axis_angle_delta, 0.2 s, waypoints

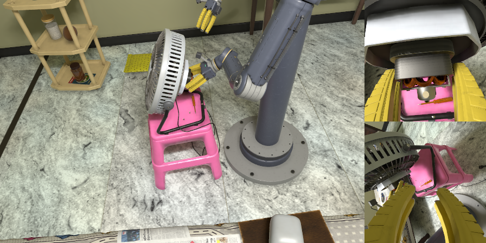R 365 -296 758, 50 50 -70, -37 -61 -70, 41. L 467 0 653, 86 -1 -51, -1 -100 0, 97. Camera 423 1111 1589, 6 -67 -74, -100 2 -10

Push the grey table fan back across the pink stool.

right position: 0.0 0.0 0.0; rotation: 0.42 -0.90 0.09 0.5; gripper: 4.0
left position: 0.0 0.2 0.0; rotation: 0.18 -0.98 -0.08 0.8; gripper: 8.6
